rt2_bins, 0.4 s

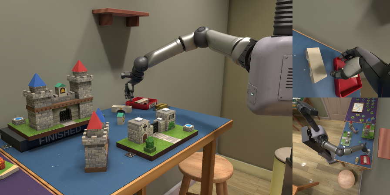R 573 -428 59, 6 5 -100, 51 -86 -1, 46, tips 13 10 105, 17 69 105, 3 69 105, -10 70 102. Base. Camera 344 741 352, 12 -96 -24, -99 -12 0

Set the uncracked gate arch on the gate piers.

0 143 146 127 128 128 77 108 128 128 128 128 128 128 128 128 128 128 128 128 128 128 128
